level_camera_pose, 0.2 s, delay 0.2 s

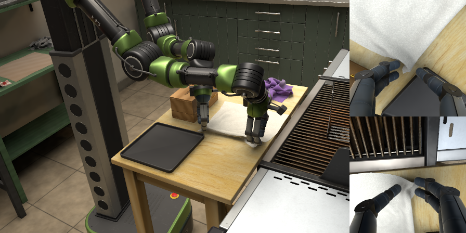R 186 657 946, 0 100 0, -55 0 -84, 24, tips 0 -21 145, 12 20 146, -12 20 146. L 24 655 1051, -5 100 -8, -1 -8 -100, 30, tips 0 24 146, 12 -23 147, -12 -23 146. Base. Camera 687, -6 51 86, 99 11 0
R547664487500600500445500416024t500500500i500500500m500500500 L506664513495600492499492400030t500500500i500500500m500500500 B500500500

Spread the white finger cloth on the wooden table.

R544655488500600500435500424031t500496501i500503501m500503501 L513654517496600493506494400030
